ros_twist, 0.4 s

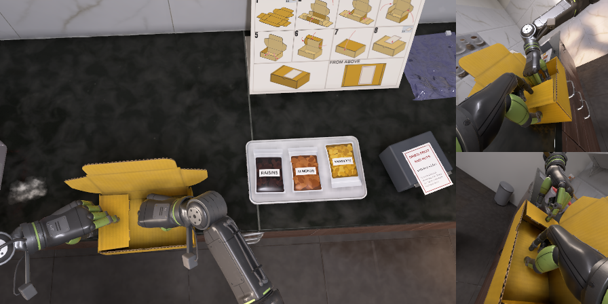R 542 5 870, 1 15 -99, 1 99 15, 6, tips 16 32 124, 15 62 125, 6 43 74, -10 40 66, -21 39 59. L 521 111 919, 23 -40 -89, -44 77 -47, 29, tips 16 -16 124, 15 -77 125, 6 -44 72, -10 -40 64, -22 -39 58. Base. Camera 404 -177 1842, 33 2 -94, 9 -100 1

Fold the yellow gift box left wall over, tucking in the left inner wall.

right_twist: {linear: {x: 0.000, y: 0.000, z: 0.000}, angular: {x: 0.00, y: 0.00, z: 0.00}}
right_gripper: {position: 0.012}
right_thumb: {thumb_x: -0.001, thumb_y: 0.001, thumb_z: 0.002}
right_index: {index_x: 0.000, index_y: 0.000, index_z: 0.000}
right_middle: {middle_x: 0.000, middle_y: 0.000, middle_z: 0.000}
right_ring: {ring_x: 0.000, ring_y: 0.000, ring_z: 0.000}
right_little: {little_x: 0.000, little_y: 0.000, little_z: 0.000}
left_twist: {linear: {x: 0.002, y: -0.007, z: -0.011}, angular: {x: 0.36, y: 0.16, z: -0.34}}
left_gripper: {position: 0.011}
left_thumb: {thumb_x: -0.001, thumb_y: 0.001, thumb_z: 0.002}
left_index: {index_x: -0.001, index_y: 0.000, index_z: 0.001}
left_middle: {middle_x: 0.000, middle_y: 0.000, middle_z: -0.007}
left_ring: {ring_x: 0.000, ring_y: 0.000, ring_z: -0.004}
left_little: {little_x: 0.002, little_y: -0.003, little_z: -0.004}
cmd_vel: {linear: {x: 0.000, y: 0.000}, angular: {z: 0.000}}
